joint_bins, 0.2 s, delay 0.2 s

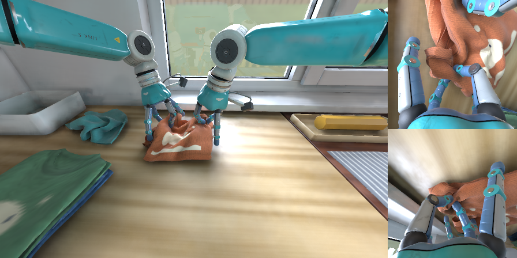R joints 68 24 -69 78 61 -71 -42, 534 -36 38, 23 17 -96, -33 94 9, 0, tips 0 -7 121, 85 0 118, 0 7 120, -75 0 122. L joints 74 26 -78 57 -78 71 -83, 530 83 29, -16 -29 -94, -51 -79 33, 5, tips 0 11 121, 77 0 122, 0 -7 119, -76 0 122. Torso joints 399. Base. Head 0 35. Camera 165 0 268, 82 0 -58, 0 -100 0

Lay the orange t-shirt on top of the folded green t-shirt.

129 126 129 122 134 126 121 0 128 128 128 128 128 128 128 128 128 128 128 128 128 127 128 126 129 129 127 0 128 128 128 128 128 128 128 128 128 128 128 128 128 128 128 128 128 128
